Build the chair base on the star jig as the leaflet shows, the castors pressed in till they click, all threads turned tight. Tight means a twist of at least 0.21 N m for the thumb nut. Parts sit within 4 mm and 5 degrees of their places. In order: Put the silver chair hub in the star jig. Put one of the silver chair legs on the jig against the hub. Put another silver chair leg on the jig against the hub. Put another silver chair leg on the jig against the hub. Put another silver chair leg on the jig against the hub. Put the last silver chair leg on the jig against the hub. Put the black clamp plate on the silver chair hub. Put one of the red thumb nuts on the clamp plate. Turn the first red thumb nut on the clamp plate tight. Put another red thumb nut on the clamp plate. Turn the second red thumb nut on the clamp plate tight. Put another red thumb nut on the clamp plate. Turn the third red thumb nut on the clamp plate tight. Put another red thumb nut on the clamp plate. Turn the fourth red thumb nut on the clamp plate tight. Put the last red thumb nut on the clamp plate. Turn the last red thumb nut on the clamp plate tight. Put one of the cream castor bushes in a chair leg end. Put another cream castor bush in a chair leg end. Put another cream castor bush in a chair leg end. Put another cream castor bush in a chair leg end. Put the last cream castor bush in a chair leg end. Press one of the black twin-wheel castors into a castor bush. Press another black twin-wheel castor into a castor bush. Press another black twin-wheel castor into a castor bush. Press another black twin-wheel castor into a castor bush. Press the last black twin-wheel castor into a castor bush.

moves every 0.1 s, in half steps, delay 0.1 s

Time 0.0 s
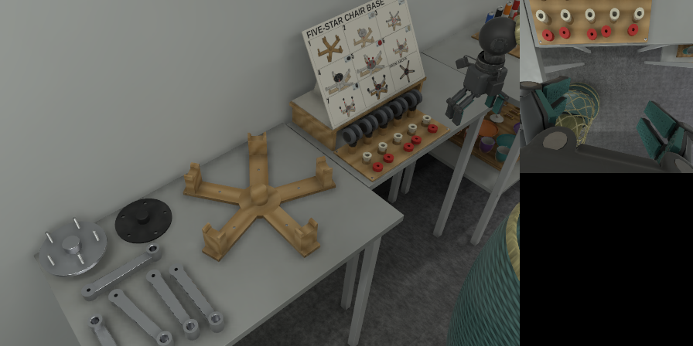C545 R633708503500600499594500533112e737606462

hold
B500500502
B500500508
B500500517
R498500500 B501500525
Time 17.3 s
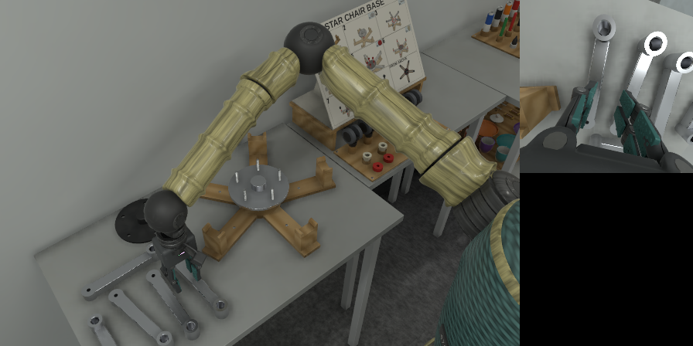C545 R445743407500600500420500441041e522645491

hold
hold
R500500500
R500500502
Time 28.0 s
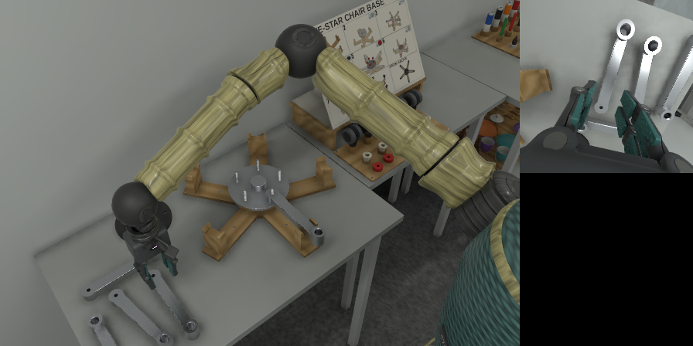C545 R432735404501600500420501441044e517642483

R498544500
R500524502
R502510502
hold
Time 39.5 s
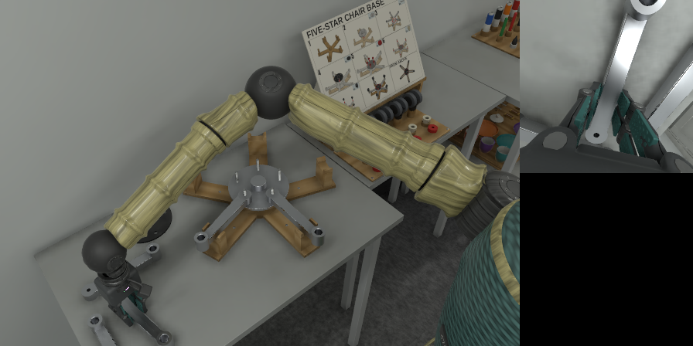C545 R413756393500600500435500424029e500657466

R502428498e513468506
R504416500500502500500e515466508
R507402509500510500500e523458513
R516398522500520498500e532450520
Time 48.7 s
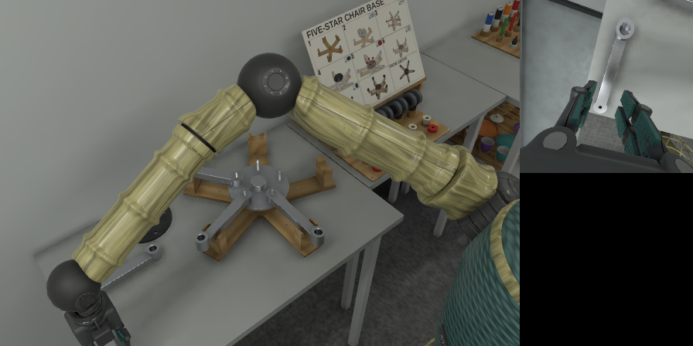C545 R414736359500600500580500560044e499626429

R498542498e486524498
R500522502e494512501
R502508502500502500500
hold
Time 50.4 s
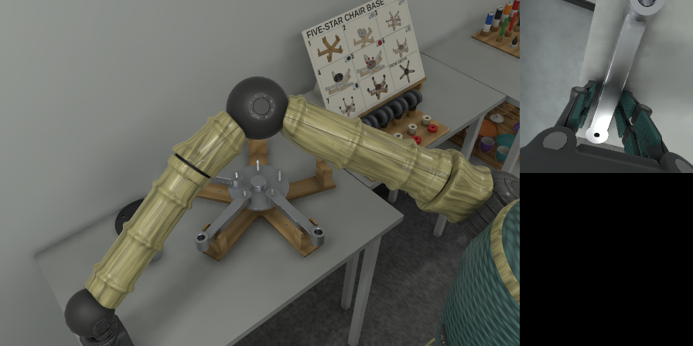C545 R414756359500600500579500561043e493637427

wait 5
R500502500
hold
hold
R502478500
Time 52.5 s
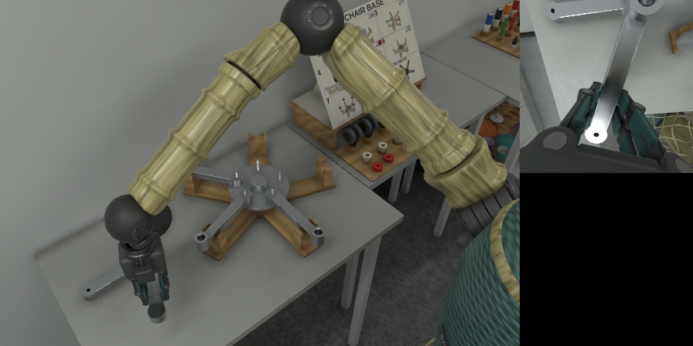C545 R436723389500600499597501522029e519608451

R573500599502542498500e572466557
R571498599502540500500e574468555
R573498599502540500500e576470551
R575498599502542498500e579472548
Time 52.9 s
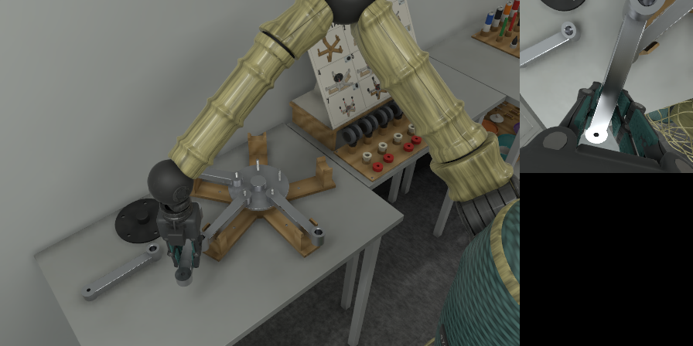C545 R452723411499600499600501491029e536601465

R573500599502542498500e579476544
R571500599500540498500e580478540
R573498599500540498500e582480538
R575498599502542498500e585480534
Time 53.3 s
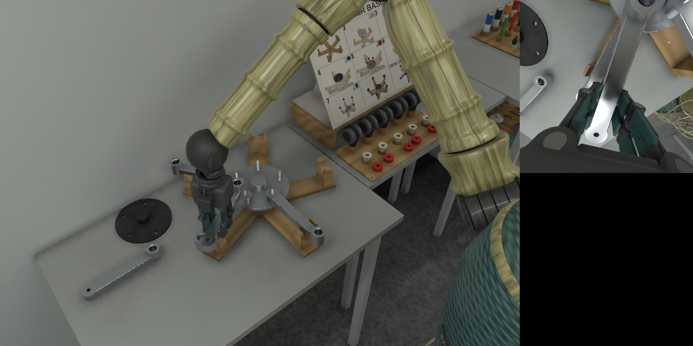C545 R468723432499600498592500461029e554595476

R573498599502542498500e583482530
R571498599502540498500e582482522
R573500599502540498500e571460482
R575500597502540498500e550434431
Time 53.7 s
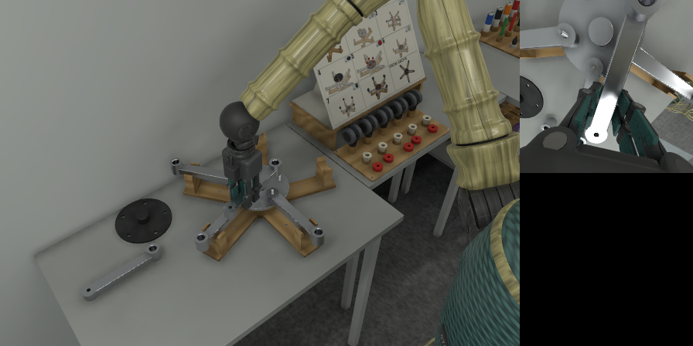C545 R484723454499600498576499435029e573592484

R573496595504540496500e531428405
R571496597504542496500e514436401
R571496599502542498500e501448405
R566498592502536498500e492460418
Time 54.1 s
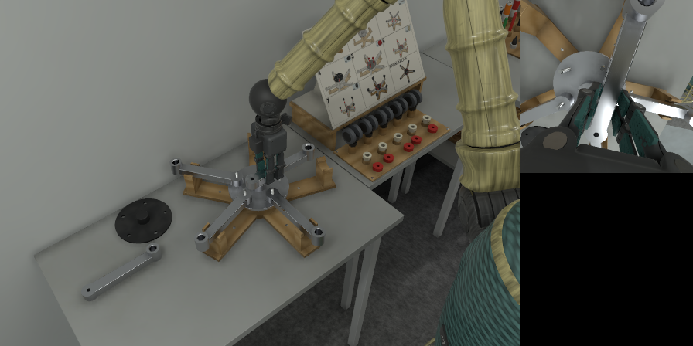C545 R499723475500600499552499415029e582579469

R557500579502532498500e480474433
R538506553502522498500e468486450
R521514531502512498500e464496466
R509512513
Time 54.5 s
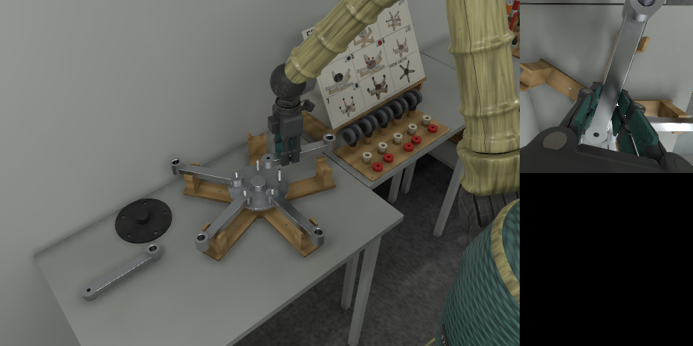C545 R510724489499600499534499406029e580573456

hold
hold
hold
hold
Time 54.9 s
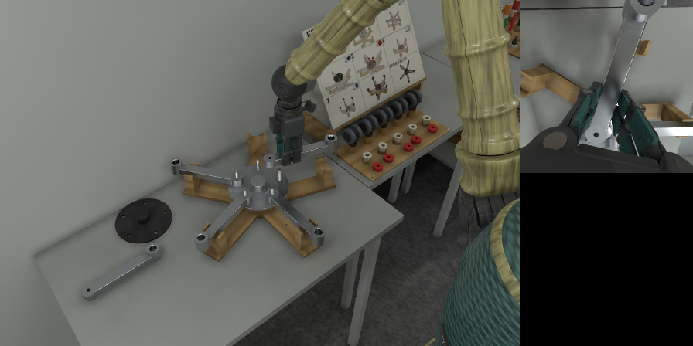C545 R511726491500600499533499406029e577574454

hold
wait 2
R498496500
hold
R500498498
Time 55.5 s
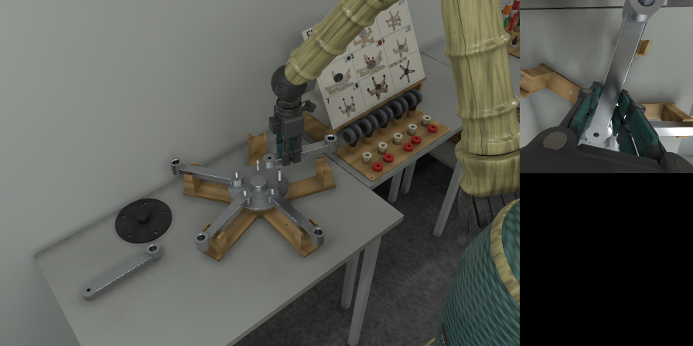C545 R510725491500600499533499406029e577574454

hold
R509498495502500498500
R522500488
R530500481502500496500
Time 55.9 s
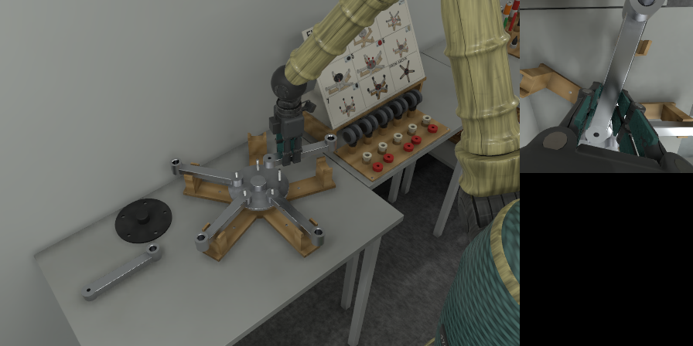C545 R511726490500600500533500406029e576573453

R530498481
R522500486e498492482
R509504495e488498484
R502510498e481502492
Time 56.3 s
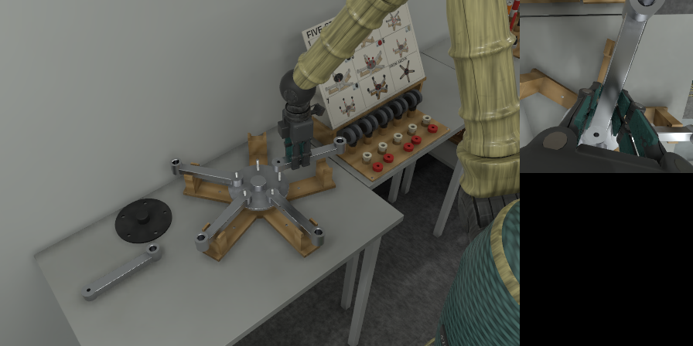C545 R517726487501600501533500406029e577571449

R500516500e482506502
R500514500e485506504
Re494504501
R500500498
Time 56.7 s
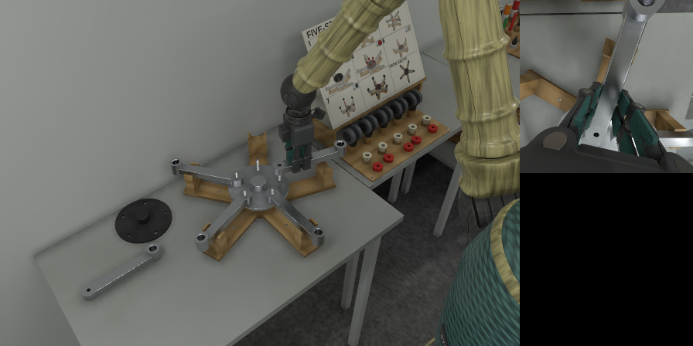C545 R517729487502600501533500406029e574572449

hold
hold
R500514500
R500528500
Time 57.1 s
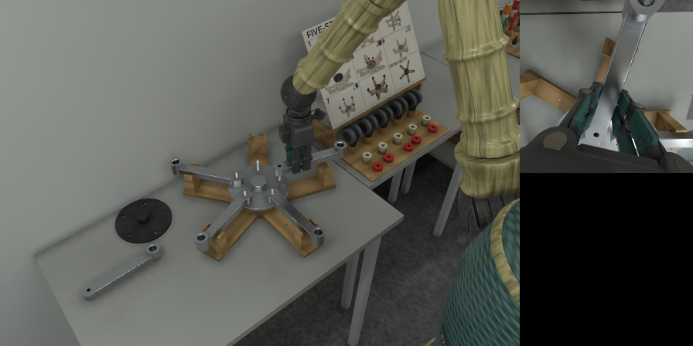C545 R517730487502600501533500406029e574572449

R500530498
R500524498
R500518498
R500512500
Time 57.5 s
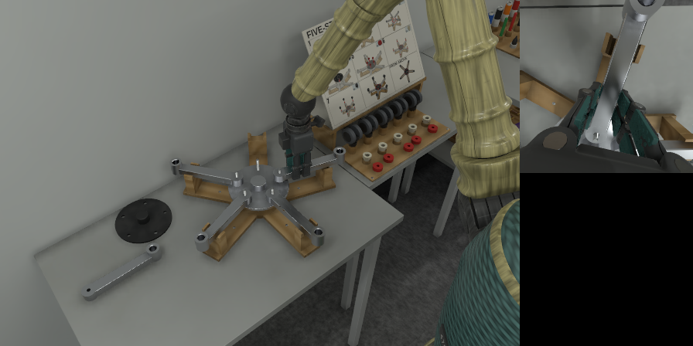C545 R517736487502600501533500406029e569575452

R500506500500500500500
hold
hold
R500502498500500500514
hold
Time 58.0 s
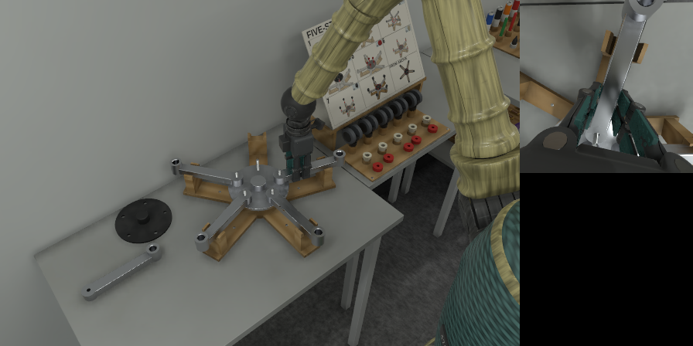C545 R517738487501600501533500406029e567576453

hold
hold
hold
hold
R500478500
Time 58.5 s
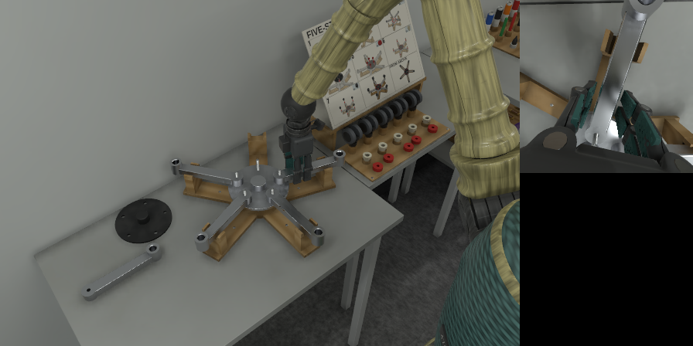C545 R517738487501600501533500406044e567576453

R498454498
R489434491
R472430481500498500500e534476466
R440452463500496500500
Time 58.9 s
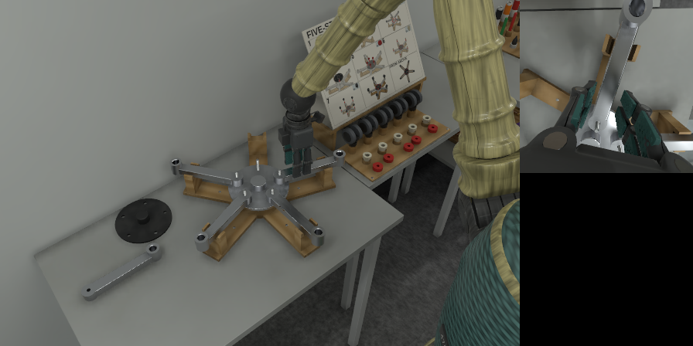C545 R516729486501600501533500406044e572572448

R414482447498494500500
R398498440498492500500
R397500437500492500500e438516477
R401500438500492500500
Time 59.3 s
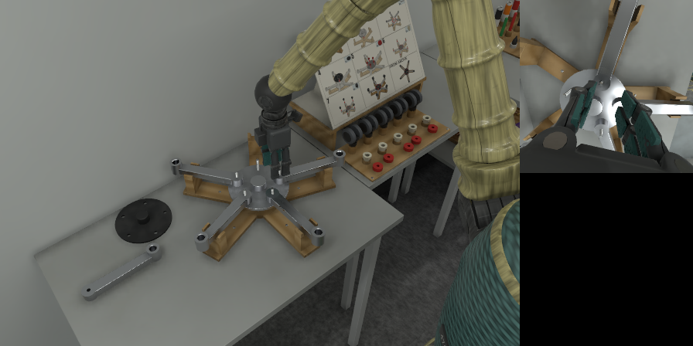C545 R499723476501600500537500407044e566572440

R400500440498492502500
R399502438498492502500
R399500438500492502500e443524475
R397500435500492502500
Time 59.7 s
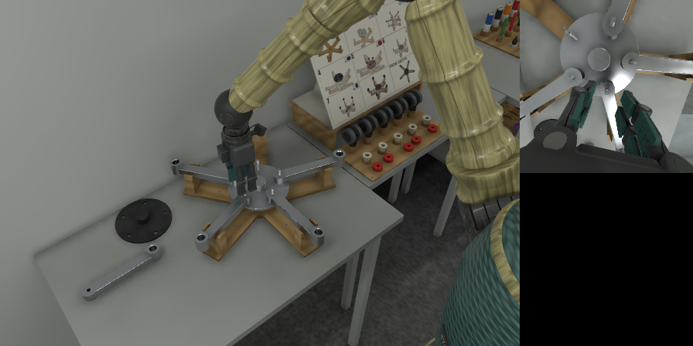C545 R477723463502600500543500410044e552576433

R398500440498492502500
R398500440498492502500
R398500440500492502500e443534475
R398500440500494502500e442536477
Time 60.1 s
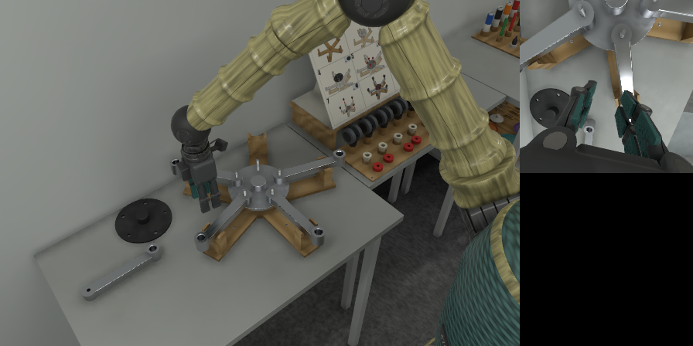C545 R454723449502600500548499412044e539583426

R398500440500494502500e443540473
R398502440500492502500
R399502438500492502500
R401500438500492502500
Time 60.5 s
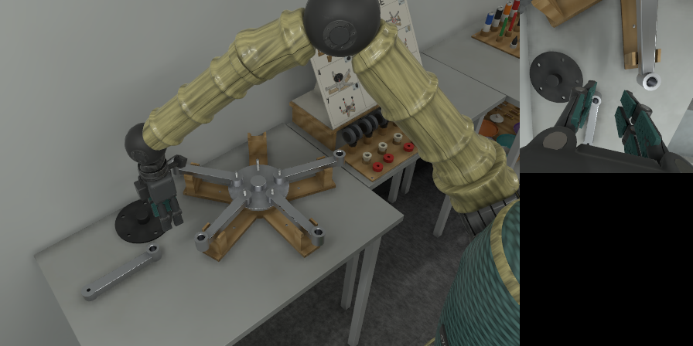C545 R432723436502600501553500415044e526592420

R400500440498492502500
R400506442498492504500e442558481
R408518447500494504500e444562481
R425538455500494502500e446566482
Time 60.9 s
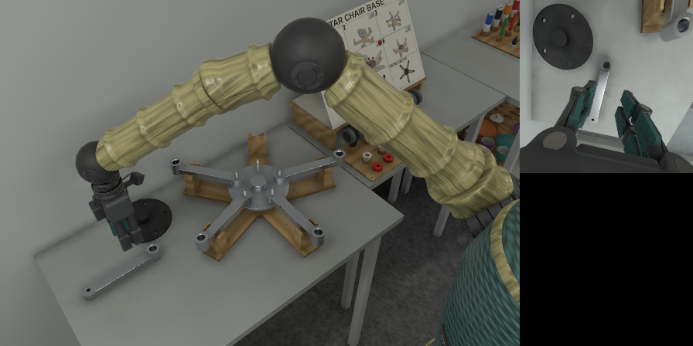C545 R410723423501600500558499418044e513604413

R444556465e451564486
R464566480500498502500
R483568492
R494556497
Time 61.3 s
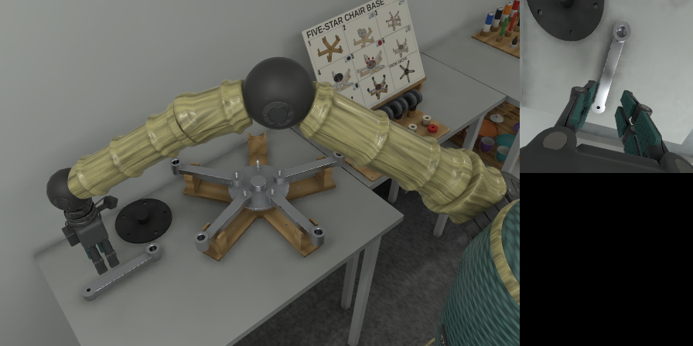C545 R397734415501600500560499420044e502618410

R498540500
R500522500
hold
hold
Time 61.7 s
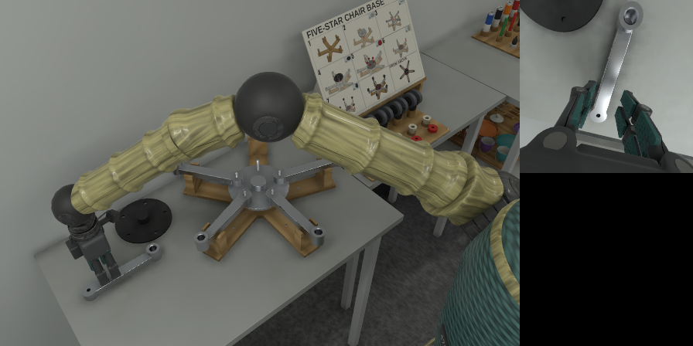C545 R396744414501600500560500420044e499623409

R502498500
R502502502
R500518502
R500532502
